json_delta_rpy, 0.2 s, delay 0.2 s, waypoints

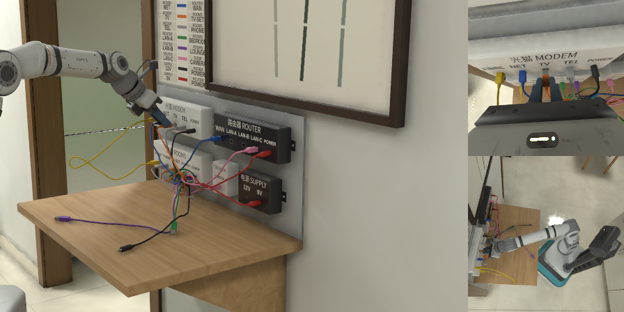R 447 566 214, 52 44 -73, 63 -77 -2, 14. Base. Camera 754 -1305 564, -6 97 -23, 100 6 0

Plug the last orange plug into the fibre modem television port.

{"arm": {"position": {"x": 7.6, "y": 5.8, "z": 0.3}, "rotation": {"roll": 0.1, "pitch": 0.0, "yaw": -0.1}, "grip": 0.00}}
